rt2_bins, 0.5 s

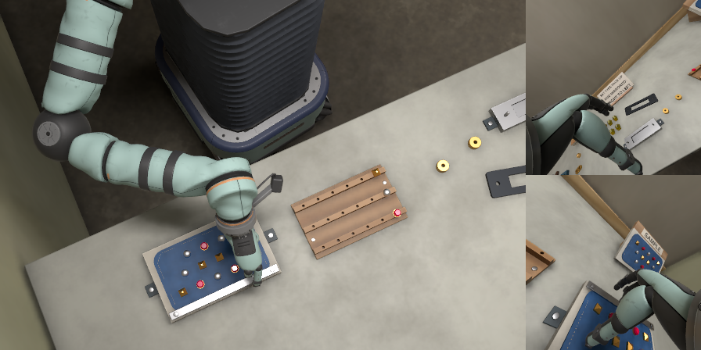R 560 -311 54, 0 -1 -100, 93 -37 0, 54, tips 13 -8 104, 12 82 104, 5 37 62. L 494 265 295, 0 0 -100, -100 0 0, 81, tips 13 10 103, 18 -89 104, 3 -90 105. Base. Camera 702 -375 1265, -21 13 -97, 54 84 0

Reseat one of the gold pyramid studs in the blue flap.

0 128 128 125 128 128 128 191 129 144 117 129 113 122 128 128 128 128 128 128 128 128 128 0 128 128 128 128 128 128 128 128 128 128 128 128
